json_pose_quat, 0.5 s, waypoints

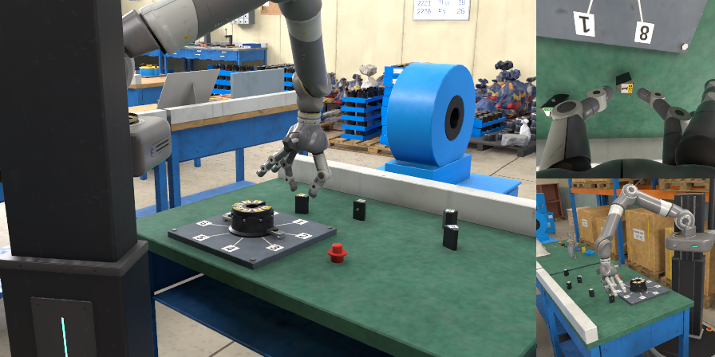R 519 -331 75, 4 8 -100, 50 86 9, 40, tips 0 -33 176, 30 124 157, 0 31 178, -30 124 157. Base. Camera -995 -504 512, 95 17 -26, 17 -99 -1
{"arm": {"position": [0.519, -0.331, 0.075], "rotation": [0.011, 0.259, 0.965, 0.044], "gripper": 0.040, "thumb": [0.000, -0.033, 0.176], "index": [0.030, 0.124, 0.157], "middle": [0.000, 0.031, 0.178], "ring": [-0.030, 0.124, 0.157]}, "base": [0.000, 0.000, 0.000]}

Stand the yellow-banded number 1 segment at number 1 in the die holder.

{"arm": {"position": [0.519, -0.330, 0.054], "rotation": [0.012, 0.255, 0.966, 0.043], "gripper": 0.037, "thumb": [0.000, -0.031, 0.176], "index": [0.030, 0.125, 0.156], "middle": [0.000, 0.029, 0.178], "ring": [-0.030, 0.125, 0.157]}}
